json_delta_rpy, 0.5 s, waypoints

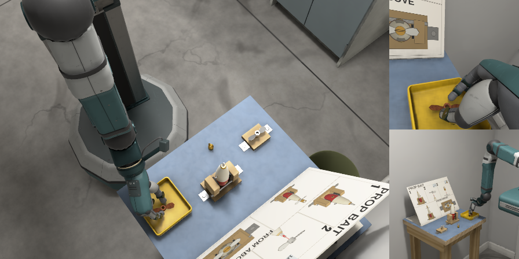R 588 -58 28, 24 31 -92, 80 -60 0, 9, tips 15 30 125, 16 63 125, 6 45 63. Camera 821 -71 1022, -35 18 -92, 50 87 -2

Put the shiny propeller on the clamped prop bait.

{"arm": {"position": {"x": -0.4, "y": -0.1, "z": 36.3}, "rotation": {"roll": 0.1, "pitch": 0.0, "yaw": 0.1}, "grip": 0.18, "thumb": {"thumb_x": -0.1, "thumb_y": -6.1, "thumb_z": 0.1}, "index": {"index_x": -0.5, "index_y": 7.0, "index_z": -0.1}, "middle": {"middle_x": 0.0, "middle_y": -1.7, "middle_z": 9.4}}}
